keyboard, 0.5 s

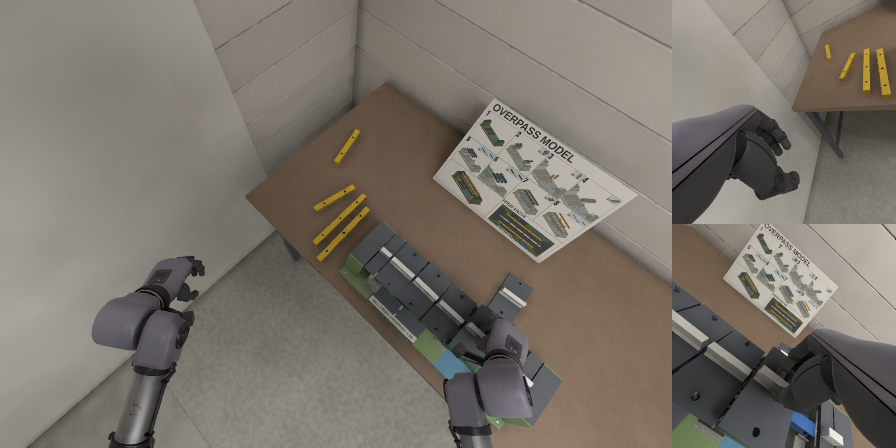R 346 771 17, 2 100 2, 67 -3 74, 7, tips 15 35 124, 21 57 125, 5 56 125, -12 43 56, -28 40 51. L -331 727 134, 0 100 -1, 0 -1 -100, 32, tips 15 -23 124, 23 -70 125, 5 -70 125, -11 -40 66, -27 -37 59. Base. Head 0 69. Camera 935, 0 93 36, 100 0 0

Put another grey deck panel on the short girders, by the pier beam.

R> d2 f21 w2 i1 q1 j1 x7
